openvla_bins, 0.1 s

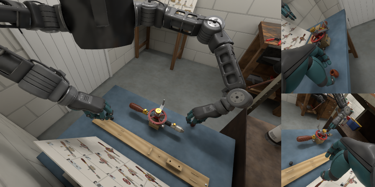R -162 88 492, -1 69 73, 100 -4 4, 42, tips 15 18 124, 24 76 125, 6 76 125, -10 40 66. L 281 140 640, -1 69 73, 100 3 -2, 36, tips 16 -21 124, 23 -72 125, 6 -72 125, -10 -40 65. Base. Camera 614, 1 -68 -73

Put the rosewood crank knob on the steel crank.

128 128 128 128 128 128 113 128 128 128 128 128 128 128 128 128 128 128 128 128 131 131 128 127 127 96 128 128 128 128 128 128 128 128 128 128 128 128 128 128 128
